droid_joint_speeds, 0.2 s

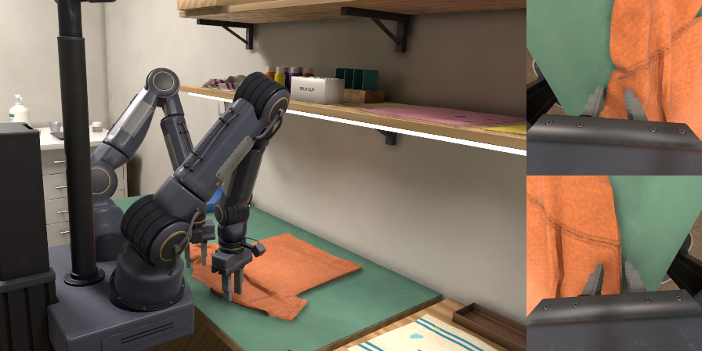R joints -12 41 6 134 -71 25 -23, 307 -112 24, 4 0 -100, -94 -33 -4, 34. L joints -8 43 13 132 -73 30 -21, 317 103 24, 5 0 -100, 94 -34 5, 35. Torso joints 522. Base. Camera -308 -1040 615, 58 78 -24, 80 -59 4

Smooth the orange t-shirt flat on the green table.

[-0.01, 0.03, -0.02, 0.00, -0.05, -0.02, 0.05, 0.69, -0.02, 0.02, -0.03, 0.00, -0.05, -0.02, 0.04, 0.68, 0.000, 0.000, 0.000, 0.00]
